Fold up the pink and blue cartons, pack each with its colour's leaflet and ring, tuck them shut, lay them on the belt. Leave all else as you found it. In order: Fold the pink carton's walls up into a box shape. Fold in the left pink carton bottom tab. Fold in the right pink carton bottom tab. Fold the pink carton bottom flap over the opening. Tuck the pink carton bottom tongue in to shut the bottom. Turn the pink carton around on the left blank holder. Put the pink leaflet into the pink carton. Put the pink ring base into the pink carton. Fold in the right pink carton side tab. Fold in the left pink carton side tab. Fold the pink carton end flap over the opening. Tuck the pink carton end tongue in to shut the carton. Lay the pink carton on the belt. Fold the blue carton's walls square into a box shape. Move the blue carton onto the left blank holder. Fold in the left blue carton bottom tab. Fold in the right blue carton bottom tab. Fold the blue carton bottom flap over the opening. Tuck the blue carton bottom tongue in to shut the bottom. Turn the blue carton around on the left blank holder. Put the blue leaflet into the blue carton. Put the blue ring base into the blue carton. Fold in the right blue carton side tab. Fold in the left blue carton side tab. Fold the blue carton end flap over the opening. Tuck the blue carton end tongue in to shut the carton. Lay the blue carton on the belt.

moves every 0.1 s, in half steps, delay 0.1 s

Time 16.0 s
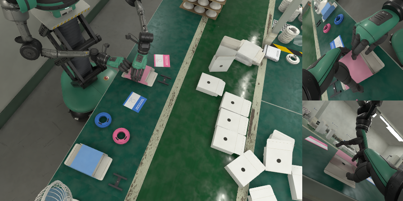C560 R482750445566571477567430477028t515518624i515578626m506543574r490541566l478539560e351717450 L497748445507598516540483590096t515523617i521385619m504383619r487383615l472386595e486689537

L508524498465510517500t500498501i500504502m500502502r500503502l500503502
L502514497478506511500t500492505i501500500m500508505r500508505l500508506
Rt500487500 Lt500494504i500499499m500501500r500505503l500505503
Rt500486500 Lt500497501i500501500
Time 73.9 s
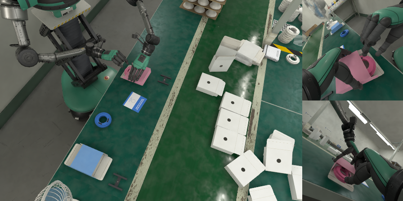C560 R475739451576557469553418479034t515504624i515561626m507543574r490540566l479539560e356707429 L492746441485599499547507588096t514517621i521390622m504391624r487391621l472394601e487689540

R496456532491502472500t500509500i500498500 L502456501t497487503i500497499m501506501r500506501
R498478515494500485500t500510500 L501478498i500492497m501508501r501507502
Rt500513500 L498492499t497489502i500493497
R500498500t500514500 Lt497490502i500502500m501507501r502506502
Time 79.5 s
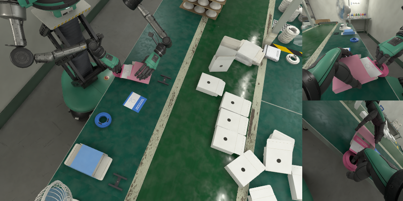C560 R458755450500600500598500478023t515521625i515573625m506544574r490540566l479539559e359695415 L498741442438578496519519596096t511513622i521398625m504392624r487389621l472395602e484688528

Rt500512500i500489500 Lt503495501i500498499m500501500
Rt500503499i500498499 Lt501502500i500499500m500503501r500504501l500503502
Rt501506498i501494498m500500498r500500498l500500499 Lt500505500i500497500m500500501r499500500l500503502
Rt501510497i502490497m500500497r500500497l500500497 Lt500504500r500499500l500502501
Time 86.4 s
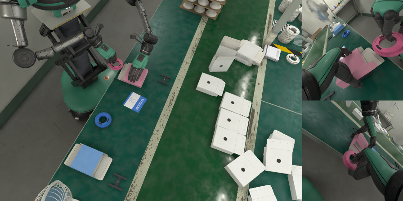C560 R453746458500600500592500461007t515532624i516563625m507545562r490543556l478541550e359699419 L492749441491599492546511588096t515517620i521387620m504385620r488386617l473391599e486692543

Lt500502498m500499499
Ll499496497
L500500500i500501501l499496496
hold
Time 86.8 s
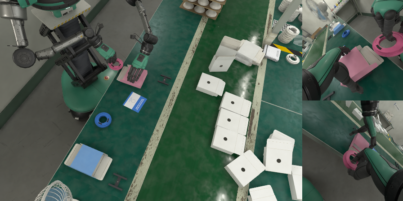C560 R453746458500600500592500461007t515532624i516563625m507545562r490543556l478541550e359699419 L492749441491599493546511588096t514525616i521381616m504381617r487381614l473387596e486692542

L500494500
L500482500
L502478497504500497500
L502484492508498491500
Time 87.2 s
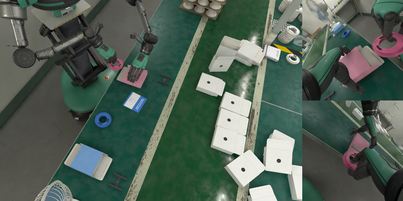C560 R453746458500600500592500461007t515532624i516563625m507545562r490543556l478541550e359699419 L492747441491599493546511588096t515525616i521382617m504381617r487381614l473387596e486691543

L501492489507496488500
L500496491505496491500
L502498497503498495500
hold
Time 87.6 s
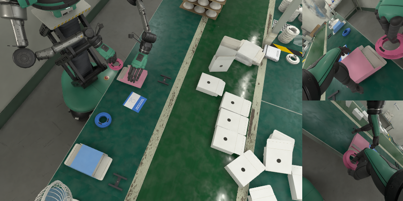C560 R453746458500600500592500461007t515532624i516563625m507545562r490543556l478541550e359699419 L493745439497600497545504589096t515525616i521382617m504381617r487381614l473387596e487689541

L500500500
hold
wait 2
Rt502511497i501488496 L492496491497498501500
L486498480496498500500
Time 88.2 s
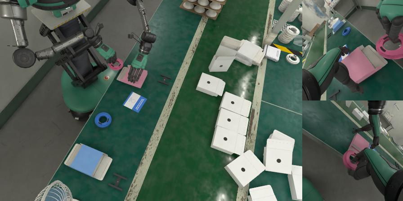C560 R453746458500600500592500461007t515532624i516563625m507545562r490543556l478541550e359699419 L493745439498600498545503589096t515525616i521382617m504381617r487381614l473387596e487689540

Rt502510498i502489497 L486520483496498500500
Ri502490497 L495542493
Rt500510497 L499540502
Rt500510497 L500522500
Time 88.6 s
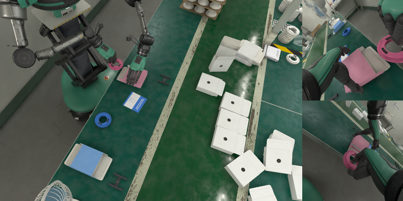C560 R453746458500600500592500461008t517531624i516563625m507545562r490543556l478541550e359699419 L491749436498600495543505590096t515525616i521382617m504381617r487381614l473387596e485691539

L500510500
hold
hold
Lt500498502i500504503m500502502r500502502l499508506
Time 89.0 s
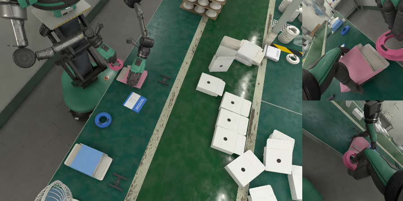C560 R453746458500600500592500461008t516531624i516563625m507545562r490543556l478541550e359699419 L491752436498600495543505590096t515525615i521382617m504381617r487381614l473386595e484692538

Lt500492505i500509505m500508505r500507505l499509507
Lt501488507i500512507m500512507r500511507
Lt501495503i500502501m500499499r500506504l500498499
L499502502t501496500i500505501m500496497
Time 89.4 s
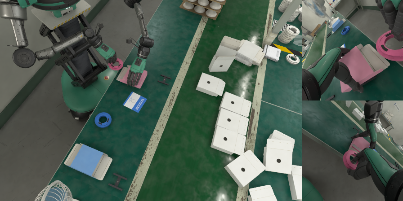C560 R453746458500600500592500461008t516531624i516563625m507545562r490543556l478541550e359699419 L491752436498600495543506590096t514523618i521383619m504390623r488389620l472395602e485692538

hold
Li500507502
L500500500t500493503i500508504m500504503r500504502l500503502
L500496500m500505503
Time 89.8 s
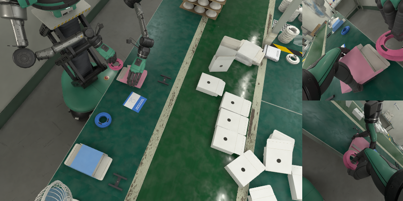C560 R453746458500600500592500461008t516531624i516563625m507545562r490543556l478541550e359699419 L491752436498600495543506590096t515519618i521387620m504384619r488390620l472393600e485692538

L500494500t500493503
L500494500i500509504
L500490500t500496501r500502500
L500486504i500509503
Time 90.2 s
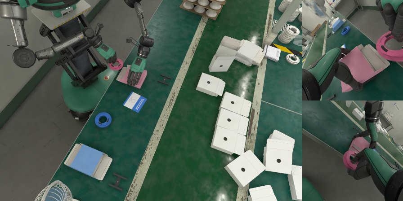C560 R453746458500600500592500461008t516531624i516563625m507545562r490543556l478541550e359699419 L491751436498600495543505590096t515516620i521386621m504389622r488392622l472396602e485692538

L504488521504506500500
L508496539508510502500t499496502
L507506532505508503500t498495502m500501500r500503501
L504512514503504502500t499493502i499508503
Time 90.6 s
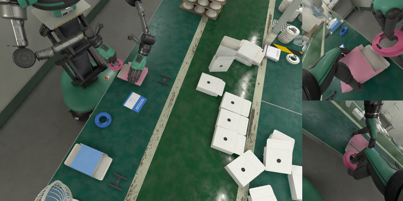C560 R453746458500600500592500461008t516531624i516563625m507545562r490543556l478541550e359699419 L492749441497600498547503588096t515517620i521388621m504389622r488393621l472396602e486691541

L497510501
R501500498 L499504497
Lt498495501r501505501
L500504500
Rt499509498
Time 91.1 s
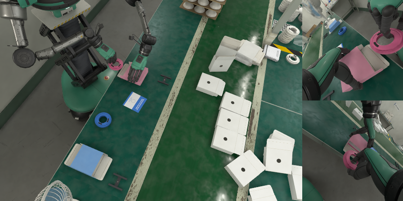C560 R453746458500600500592500461008t516531624i516563625m507545562r490543556l478541550e359699419 L492751442496600499548503588096t515516620i521387621m504390622r487392621l472396602e486691541

hold
R505502498
R526514490500502500500
R552526481
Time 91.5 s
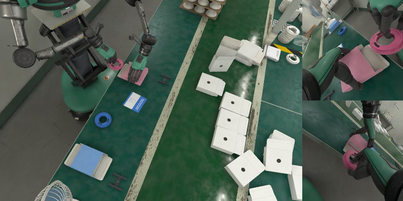C560 R454746458500600500592500461008t515531624i516563625m507545562r490543556l478541550e360699419 L492751442496600499548503588096t515516620i521387621m504390622r488393621l472396602e486691541

R568522474500502500500 Lm500502501
R568512474t501510497
R555508476
R537510484t501508498i501493498
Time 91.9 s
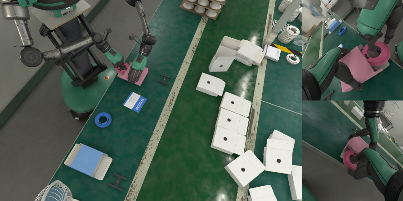C560 R466750453500600500592500460008t515531624i516563625m507545562r490543556l478541550e368700421 L492751442496600499548503588096t515516620i521387621m504390623r488393621l472396602e486691541

R517506491t500502499i500497499
R501502498498500495500t500499500i500501500
R494500499491500479500t500498500i500501500e472504496
R495500497483500461500
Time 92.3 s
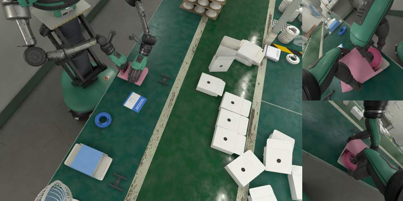C560 R470752451501600500592499460010t515530624i516564625m507545562r490543556l478541550e370700422 L492751442496600499548503588096t515516620i521387621m504390623r488393621l472396602e486691541

R496494500478500449500t500499500i500501500
R495490502478500446500t500496500i500504500
R494490503478500446500t500490500i500512500m500499505r500499502l501498502e446522518
R491494504480500450500t500490500i499510500m500499506r500498506l501498505e456518521
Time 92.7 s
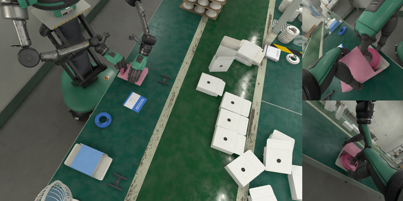C560 R470751450531594486586466462013t515528624i516566625m507545562r490543556l478541550e360703424 L492751442496600499548503588096t515516620i521387621m504390623r488393621l472396602e486691541

R493498505486500467500m500500506r500499504l500499504 Li500508503
R495498504493500484500m500500506r500499503l500499506
Rm500500506r500500502
R501500498499500497500l501500504
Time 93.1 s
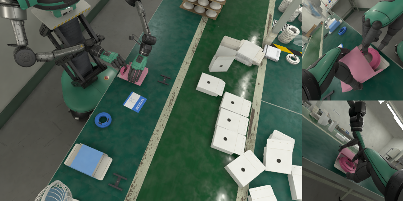C560 R470749451553582477575442468027t515518624i515576625m507544570r490541561l478539556e354706427 L492751442496600499548503588096t515516620i521387621m504390623r488393621l472396602e486691541

Rr500500502
Rr500500502
Rr500500502
Rr500500502
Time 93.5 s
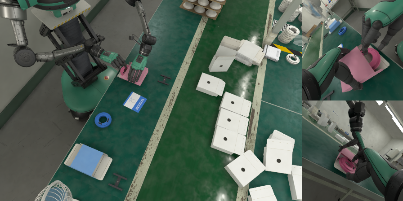C560 R470749450554581477574441468027t515518624i515576625m507544574r490541564l479539560e354706427 L492751442496600499548503588096t515516620i521387621m504390623r488393621l472396602e486691541

R500500500499500497500
R501498498493500480500r500499501
R504498497486500464500
R520498493487500470500
R540498486493500484500
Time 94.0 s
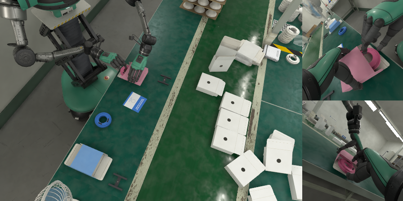C560 R471749450563573473567431471027t515518624i515576625m507544574r490540566l479539560e352707429 L492751442496600499548503588096t515516620i521387621m504390623r488393621l472396602e486691541

R551496478
R547500481
R539500483e533496498
R525498489t500503500i500498500
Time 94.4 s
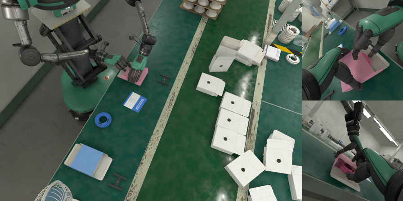C560 R480748446568567470562426473027t515518624i515576625m507544574r490540566l479539560e358708431 L492751442496600499548503588096t515516620i521387621m504390623r488393621l472396602e486691541

R491490504t500508500i500492500
R460482514t500501500i500489500
R456486517i500489500
R475490509i501489500
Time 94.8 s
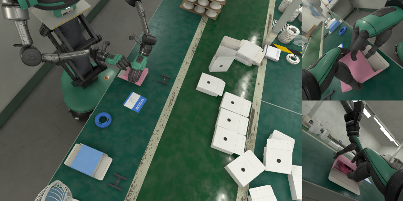C560 R479746447568567470562426473020t515522624i515569625m507544574r490540566l479539560e358708430 L492751441496600499548503588096t514516620i521387621m504390623r488392621l472396602e486691541

R491498504t501505500i501499500
Rt501513498i501496498m500500498r500501498l500500498
Rt500505500i500496500m499500500r499500500l500499500 Lt500496501i500507503m501502501r500505502
Rt500506500i500498501r500500501
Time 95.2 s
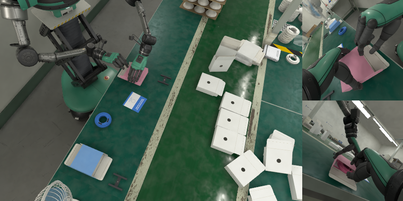C560 R475745448568567470562426473014t515524624i516562625m507544574r490540565l479539559e355708430 L492751442496600499548503588096t514516620i521387621m504390623r488392621l472396602e486691541

Rt500508501i500499501l500500501
Rt500502500i500499500
Rt500504499i501492498m500500499r500500499l500501499 Lm500502500r500506502
Rt500503500i500499500m500500501r499500500l501500500
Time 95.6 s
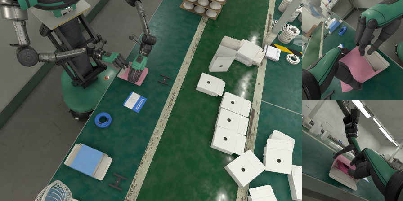C560 R476745448568567470562426473005t515531624i516559626m506544574r490540566l479539560e355708430 L492751442496600499548503588096t515516620i521387621m505390623r487392621l472396602e486691541

hold
Rt500503501m500500501
R499498502t500502499i500498499 L499502502
R497474517494500485500t500501500i500501500r501500500 L501482503500500500500
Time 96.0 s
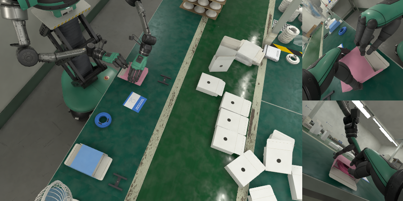C560 R476745448568567470562426473001t515534625i516557625m506544575r490540566l479539560e355708430 L492751442496600499548503588096t515516620i521387621m504390623r487393622l472396602e486691541

R493446537486498467500t500501500i500501500 L501456503499498502500
R490428550482498458500e507508513 L503438502498498503500
R490430550484498459500e512506511 L502438501498498503500e516478512
R494450536489500471500 L502456501498500503500
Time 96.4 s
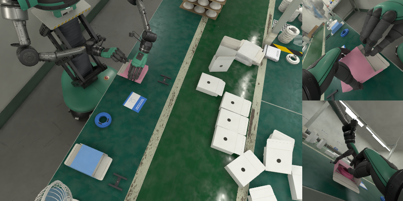C560 R475736454579552466548415480000t515536624i516557625m506544575r490540566l479539560e355709431 L492744442495600498547504588096t516516620i521387621m504390623r487393622l472396602e487689543

R496474519494500483500 L501474498
L502490501
hold
R502498501 L500498500t497495501r501506501
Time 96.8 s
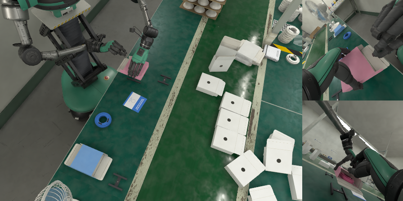C560 R474728458585538464535407485000t515536624i516557625m506544575r491540566l479539560e357710433 L493737442493600497547506588096t516516620i521387621m504390623r487393622l472396602e489687544

R501498503
hold
hold
R507508513494500490500t499498500i499503500
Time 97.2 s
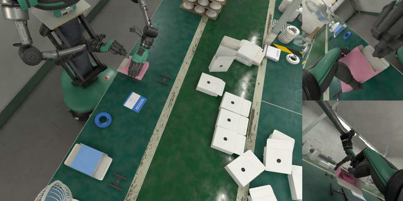C560 R474728459585538464535407485000t515536624i516557625m506544575r491540566l479539560e357710433 L493737442493600497547506588096t515516620i521387621m504390623r488393622l472396602e489687544

R512516527491500479500t500495500i499506500
R516520537490500474500t500495500
R517522535490500474500t500497500
R516536532494500483500
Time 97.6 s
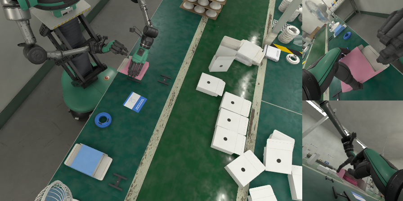C560 R477730463589526462524403490006t515532624i516561625m506544575r491540566l479539560e363712438 L493737442493600497547506588096t515516620i521387621m504390623r488393621l472396602e489687543

R515554527
R510560515
R509554500499500502500
R511532485
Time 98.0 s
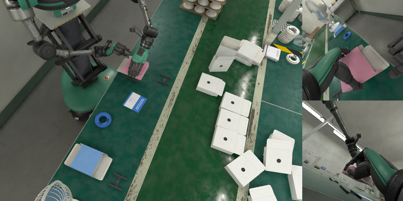C560 R480740468591517462516402493007t515531624i515562625m506544575r491540566l479539560e371714447 L493737442493600497547506588096t515516620i521387621m504390623r488393621l472396602e489687543

R509512475
R499500469
R486502467
R487502470
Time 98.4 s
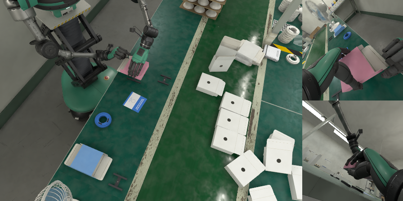C560 R481744464591518462516402493007t515531624i515562625m506544575r491540566l479539560e372714448 L493737442493600497547506588096t515516620i521387621m504390623r488393621l472396602e489687544

R497500473
R507498479
R514498483
R519500487
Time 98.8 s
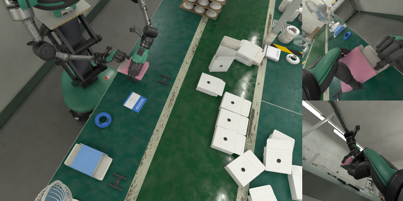C560 R480744458591518462517402493007t515531624i516562625m506544575r491540566l479539560e371713445 L493737442493600497547506588096t515516620i521387621m504390623r488393621l472396602e489687544

R519500495
R515500502 Lt499495501
R506498501
R482496499
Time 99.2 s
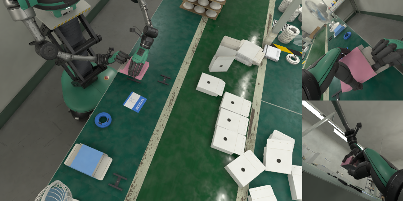C560 R484744457591518462517402493007t515531624i516562625m506544575r491540566l479539560e374712445 L493737442493600497547506588096t515516620i521387621m504390623r488393621l472396602e489687544

R457496494
R434500474
R423502450
R428502420
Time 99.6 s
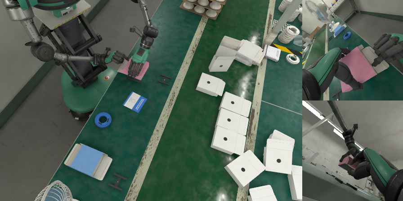C560 R476744455590518462517402493007t515531624i516562625m506544575r491540566l479539560e367712441 L493737442493600497547506588096t515516620i521387621m504391623r488393621l472396602e489687544

R445502407
R469500412
R491500431
R513498457
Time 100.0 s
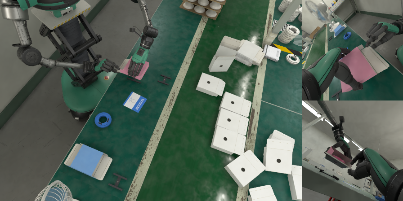C560 R464744438591518462517402493007t515531624i516562625m506544575r491540566l479539560e356708431 L493737442493600497547506588096t515516620i521387621m504391623r488393621l472396602e489687544

R525498480
R525498509
R515502527
R513502530
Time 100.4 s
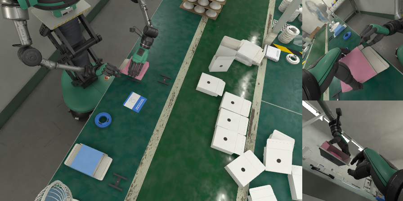C560 R468744433591518462517402493007t515531624i516562625m506544575r491540566l479539560e359708430 L493737442493600497547506588096t515516620i521387621m504391623r488393621l472396602e489687544

R515500522
R520498514
R523500504
R524500495
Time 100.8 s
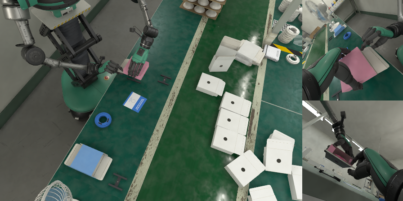C560 R471744438591518462517402493007t515531624i515562625m506544575r491540566l479539560e362709433 L493737442493600497547506588096t515516620i521387621m505391623r488393621l472396602e489687544

R518500489
R510498490
R502498497
R488496514
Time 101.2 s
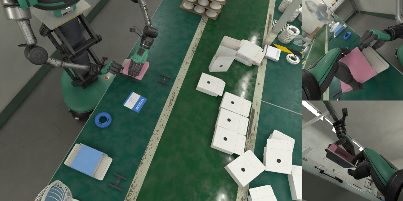C560 R475744436591518462517402493007t515531624i516562625m506544575r491540566l479539560e365709433 L493737442493600497547506588096t515516620i521387621m505391623r488393621l472396602e489687543

R473496531
R476494535e484500496 L499506502
R488492530501500503500 L499514502
R503494523503500506500 L500528500
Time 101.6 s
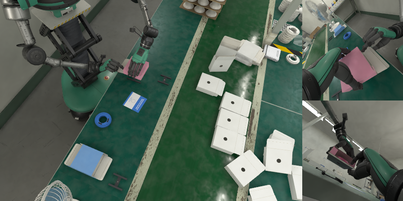C560 R471744441590518462517402493007t515531624i515562625m506544575r491540566l479539560e362709433 L493738442493600497547506588096t515516620i521387621m505391623r488393621l472396602e489687544

R511502522504500509500 L501540498
R513508521504498509500 L498550499
R511512518502500508500 L497548501
R507510513503500506500 L497536501
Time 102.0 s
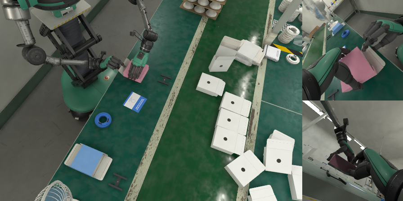C560 R473744446589524462522403491007t515531625i515562625m506544575r491540566l479539560e362710434 L493745442493600497547506588096t515516620i521387621m505391623r488393621l472396602e487689542

R503506506503500504500t500504500i500499501 L500524500
R501502503t500505500i500497501 L500514500
Rt500505500i500496500 L500508500
R501500503t500504499i500497499m500500499
